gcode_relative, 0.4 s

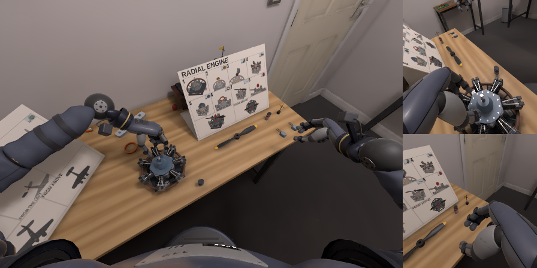R 449 -331 172, 35 51 -79, 82 -57 0, 29, tips 15 25 124, 24 69 125, 7 68 126, -10 40 66, -21 39 60. L 409 154 119, -35 -14 -93, -33 94 -1, 22, tips 15 -21 125, 15 -73 126, 7 -43 74, -10 -41 64, -22 -39 59. Base. Head 0 54. Camera 123 0 626, 58 0 -81, 0 -100 0

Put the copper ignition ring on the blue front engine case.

T1 G91 G1 X0.0 Y0.0 Z0.0 A0.0 B0.0 C0.0 S29.1
T2 G91 G1 X2.6 Y2.7 Z1.0 A0.5 B0.0 C0.5 S24.6
T2 M100 (thumb) -0.2 3.6 0.0
T2 M100 (index) 0.0 -3.2 0.0
T2 M100 (ring) 0.0 1.0 0.6
